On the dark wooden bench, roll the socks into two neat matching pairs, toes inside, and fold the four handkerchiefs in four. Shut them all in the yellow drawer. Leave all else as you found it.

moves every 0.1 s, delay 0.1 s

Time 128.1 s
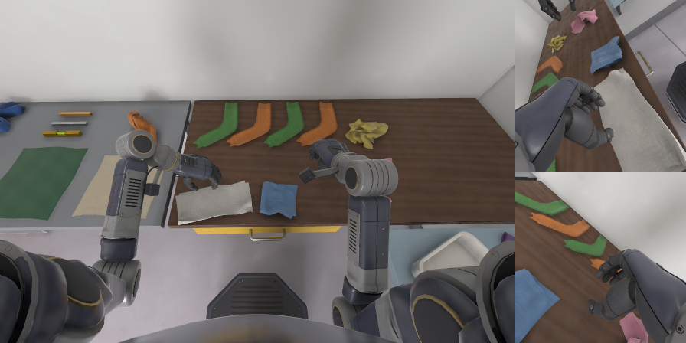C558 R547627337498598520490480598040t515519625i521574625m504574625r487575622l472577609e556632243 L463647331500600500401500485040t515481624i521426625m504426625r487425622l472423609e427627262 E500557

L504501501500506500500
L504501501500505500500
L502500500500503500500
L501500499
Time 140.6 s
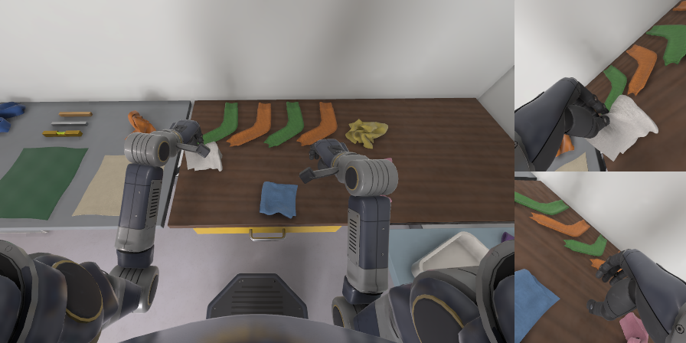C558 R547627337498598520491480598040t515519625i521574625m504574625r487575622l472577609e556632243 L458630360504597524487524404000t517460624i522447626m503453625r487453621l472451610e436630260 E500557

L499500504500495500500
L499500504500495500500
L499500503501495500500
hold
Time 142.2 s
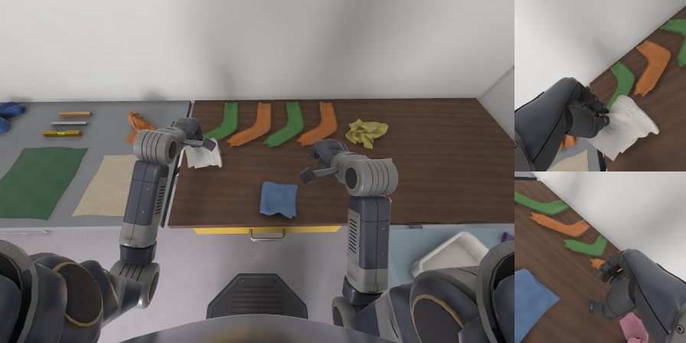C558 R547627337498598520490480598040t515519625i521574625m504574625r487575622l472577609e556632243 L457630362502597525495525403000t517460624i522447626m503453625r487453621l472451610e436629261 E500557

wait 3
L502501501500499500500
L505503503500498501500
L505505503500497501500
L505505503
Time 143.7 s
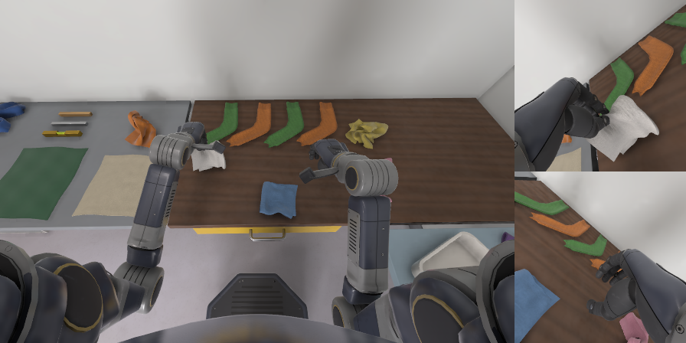C558 R547627337498598520490480598040t515519625i521574625m504574625r487575622l472577609e556632243 L460637362500597526500526403000t517460624i522447626m503453625r487453621l472451610e440631257 E500557

L500507489502500500500
L500508488
L500508488502500500500
L500507488
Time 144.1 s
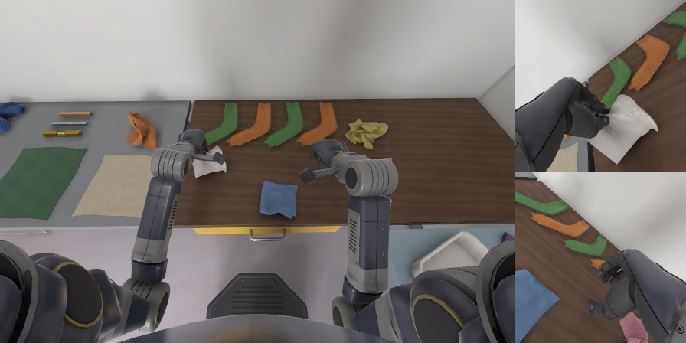C558 R547627337498598520490480598040t515519625i521574625m504574625r487575622l472577609e556632243 L460640358500596528500528404000t517460624i522447626m503453625r487453621l472451610e445632249 E500557

L500507487502500500500
L500508487502500501500
L500508486502500501500
L500508485502500500500
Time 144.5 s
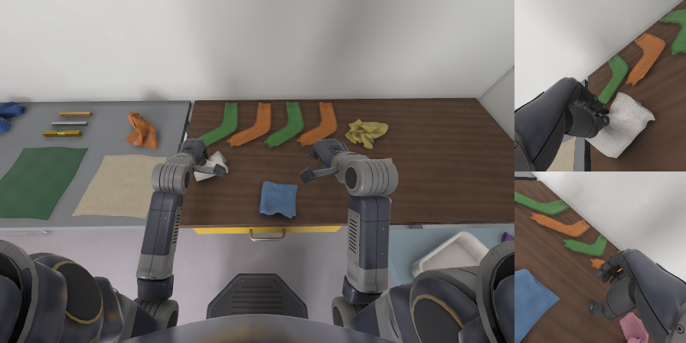C558 R547627337498598520490480598040t515519625i521574625m504574625r487575622l472577609e556632243 L460644353499595531500531405000t517460624i522447626m503453625r487453621l472451610e452632239 E500557

L500508485502500500500
L500507485502500500500
L500507484503500500500
L500508483
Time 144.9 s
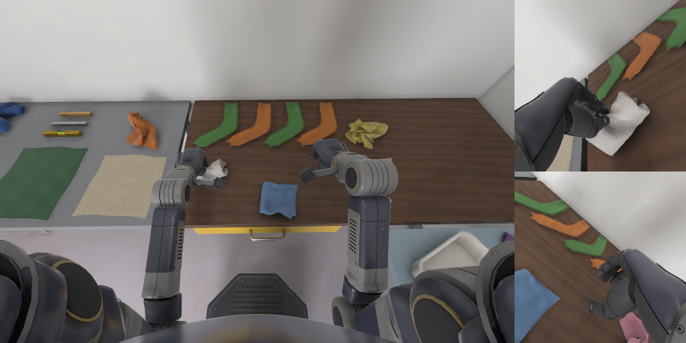C558 R547627337498598520491480598040t515519625i521574625m504574625r487575622l472577609e556632243 L460647347500594534500534406000t517460624i522447626m503453625r487453621l472451610e460630229 E500557

L501508484502500500500
L500507485503500500500
L500507484503500500500e517490480
L500507484502500500500e513490481
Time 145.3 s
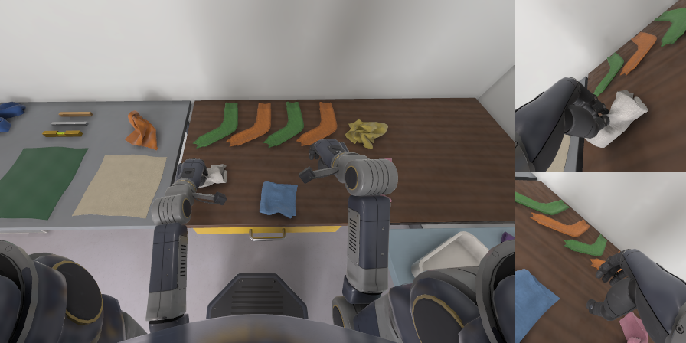C558 R547627337498598520490480598040t515519625i521574625m504574625r487575622l472577609e556633243 L459650340500592538500538408000t517460624i522447626m503453625r487453621l472451610e467626220 E500557

L500507485502499500500e505491482
L500507486503500500500
L500507487503500500500
L500507487502500500500
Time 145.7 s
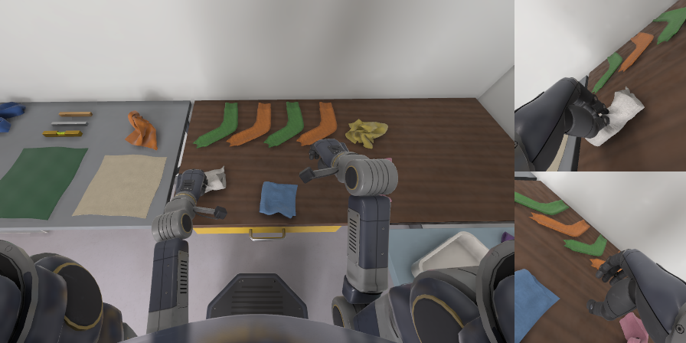C558 R547627337498598520490480598040t515519625i521574625m504574625r487575622l472577609e556632243 L459654334499591542500542409000t517460624i522447626m503453625r487453621l472451610e468622212 E500557

L500506487502500499500
L500505488503500500500
L500505488
L500505489502500500500
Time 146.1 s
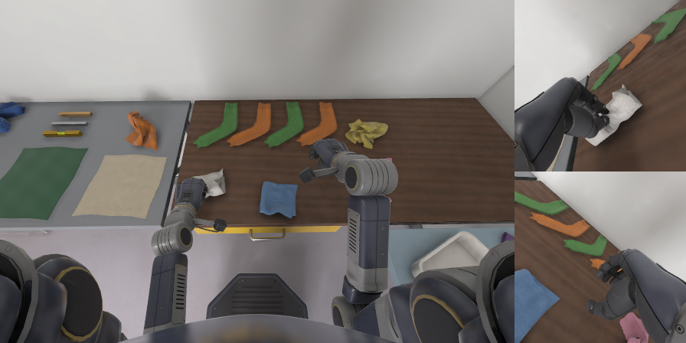C558 R547627337498598520490480598040t515519625i521574625m504574625r487575622l472577609e556632243 L460656330500589545500545411000t517460624i522447626m503453625r487453621l472451610e467619206 E500557

L500504490
L500505491502500500500
L500504492
L500503492
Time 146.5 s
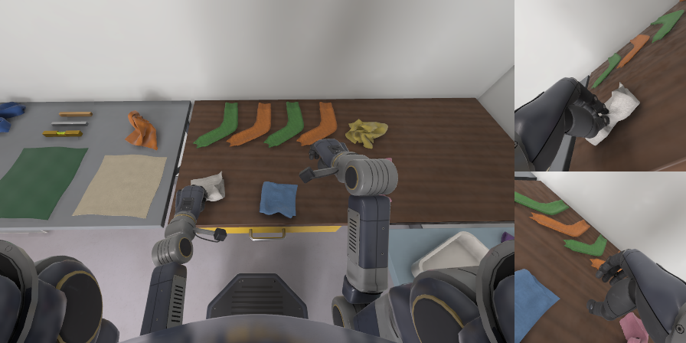C558 R547627337498598520490480598040t515519625i521574625m504574625r487575622l472577609e556632243 L460658326500588547500547412000t517460624i522447626m503453625r487453621l472451610e464616202 E500557

L499502493
L500502494
L500503495
L500503495
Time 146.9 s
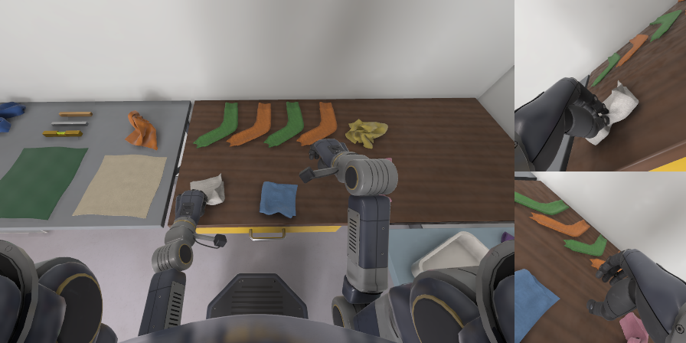C558 R547627337498598520490480598040t515519625i521574625m504574625r487575622l472577609e556632243 L460660323500588548500548412000t517460624i522447626m503453625r487453621l472451610e463615200 E500557

L500502495
L500502495
L500502495
L500501496
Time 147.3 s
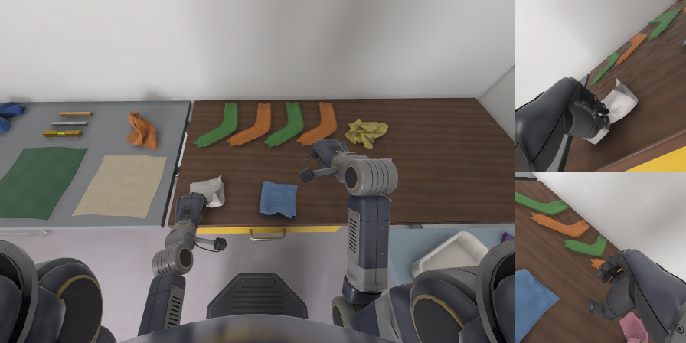C558 R547627337498598520490480598040t515519625i521574625m504574625r487575622l472577609e556632243 L459661321500588548500548412000t517460624i522447626m503453625r487453621l472451610e462614198 E500557

L500501497
hold
hold
hold
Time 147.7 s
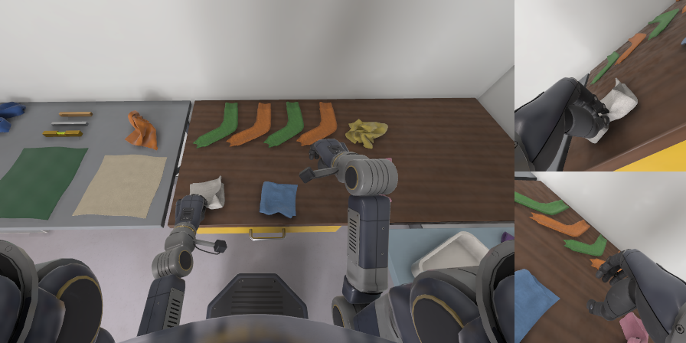C558 R547627337498598520490480598040t515519625i521574625m504574625r487575622l472577609e556632243 L460661321500588548500548412000t517460624i522447626m503453625r487453621l472451610e462614198 E500557

hold
hold
hold
L500501499
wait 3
Lt504463479m502510494
L500499499t502475487i498515493m502502497r500493501l499494501
Lt499501498i499495499m500490499r499486501l497483501
Lt497520501i499481499m499478501r499477502l499478500
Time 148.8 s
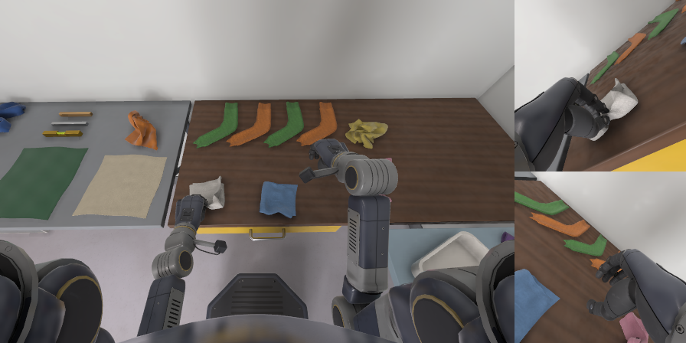C558 R547627337498598520490480598040t515519625i521574625m504574625r487575622l472577609e556632243 L460661320500588547500547412000t517459623i523445626m505449625r487446622l471444610e462613198 E500557

L499498499t497524501i498481499m499475500r500479500l501483499
Li499483499l502490499
L500498499t500507500i499493500m500493500l502493499
L500498499i500498500
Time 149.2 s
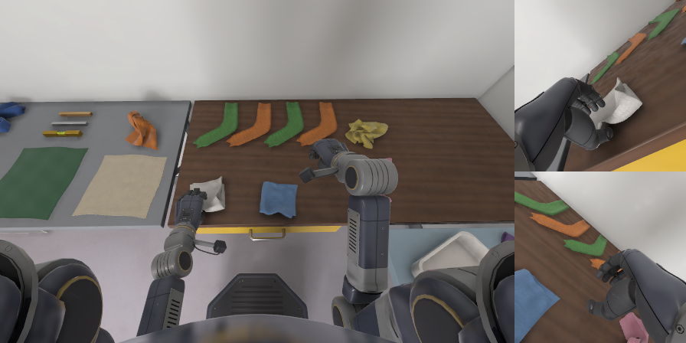C558 R547627337498598520490480598040t515519625i521574625m504574625r487575622l472577609e556632243 L459661320500588547500547412041t515481624i521425625m504425625r487426622l472426609e462613197 E500557

L500498499
L500499499501500499500i500501500r501500500
L500499499
hold
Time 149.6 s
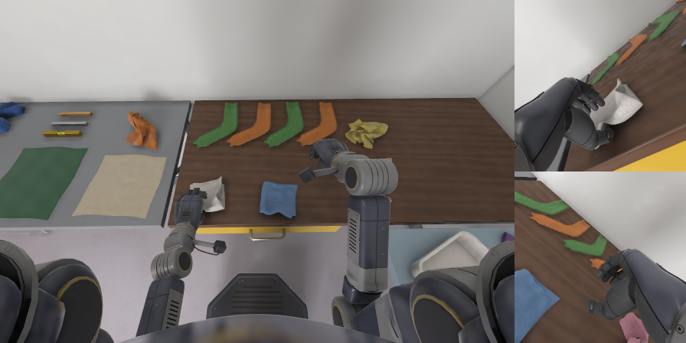C558 R547627337498598520491480598040t515519625i521574625m504574625r487575622l472577609e556632243 L459660320500588548500548412041t515481624i521426625m504425626r488425622l473423609e461613197 E500557

hold
hold
L500497499
L500494499499500500500
L500493499
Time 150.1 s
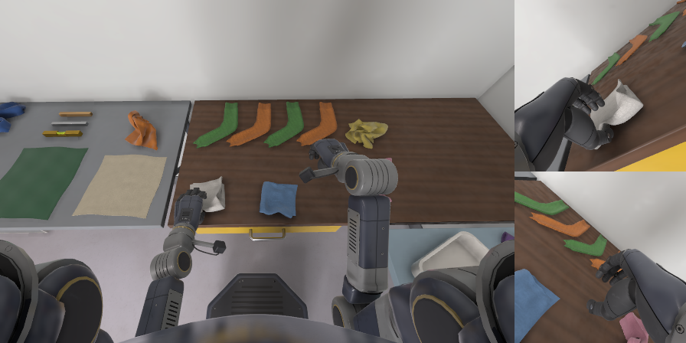C558 R547627337498598520490480598040t515519625i521574625m504574625r487575622l472577609e556632243 L459659320500588548500548412041t515481624i521426625m504425626r488425622l473423609e462613197 E500557

L499492500499500501500
L500491500498501501500
L500489500
L500486500499500500500
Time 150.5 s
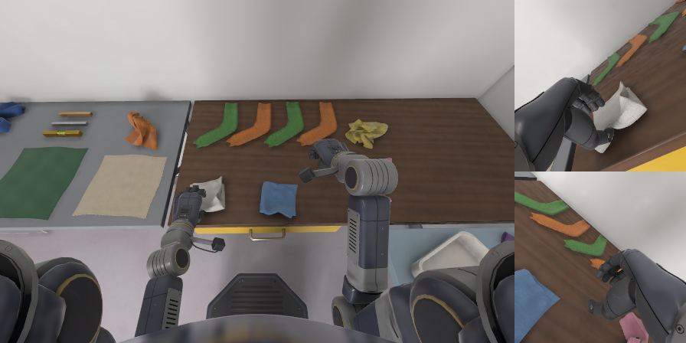C558 R547627337498598520491480598040t515519625i521574625m504574625r487575622l472577609e556632243 L459655320500589546499546411041t515481624i521426625m504425626r488425622l473423609e464613197 E500557

L500485500498500500500
L499483501497503500500
L498481503496505500500e497509510
L495479506494508501500e492517519
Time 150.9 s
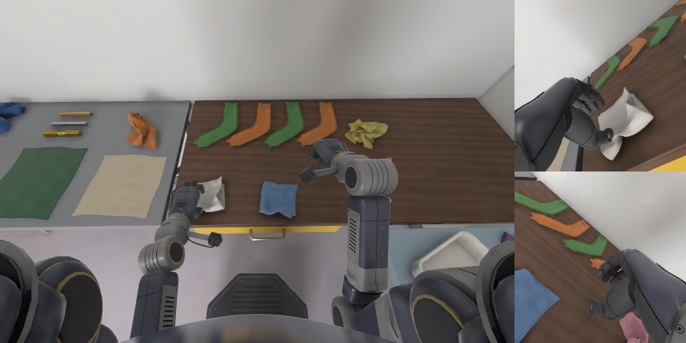C558 R547627337498598520491480598040t515519625i521574625m504574625r487575622l472577609e556632243 L459648321501591541496541409041t515481624i521426625m504425626r488425622l473423609e466615200 E500557

L490478510493510501500
L487477515494511501500
L486477518494510501500
L484479520494510501500
